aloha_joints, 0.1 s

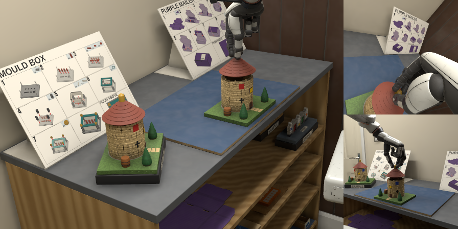R joints -2 -13 117 -59 73 57, 515 -93 207, 2 -2 -100, 50 -86 3, 4, tips 21 53 176, 34 76 178, 8 81 177, -14 61 79, -31 60 72. Torso joints 430. Base. Camera 31 1316 708, 41 -80 -43, -90 -43 -6
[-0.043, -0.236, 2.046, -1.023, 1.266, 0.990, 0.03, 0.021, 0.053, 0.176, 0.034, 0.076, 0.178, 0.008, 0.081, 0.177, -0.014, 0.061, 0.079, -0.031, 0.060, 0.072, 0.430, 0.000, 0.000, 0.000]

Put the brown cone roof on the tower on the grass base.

[-0.054, -0.245, 2.089, -1.044, 1.224, 1.057, 0.00, 0.023, 0.065, 0.172, 0.032, 0.070, 0.175, 0.009, 0.075, 0.175, -0.015, 0.061, 0.079, -0.031, 0.060, 0.072, 0.430, 0.000, 0.000, 0.000]
